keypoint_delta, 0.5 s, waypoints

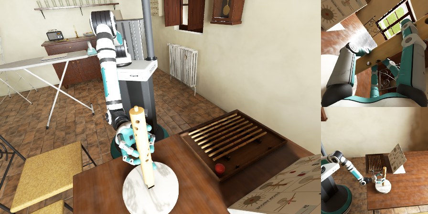R -82 383 327, 55 0 -84, -84 -1 -55, 37, tips 0 -27 145, 89 -29 145, 16 21 147, -16 21 146, -89 -29 145. Base. Camera 589, -4 55 84, 100 7 0

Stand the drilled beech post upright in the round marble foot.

R499513499488499493514499509t500518490i499500500m502487496r498488496l501500500 B500500500
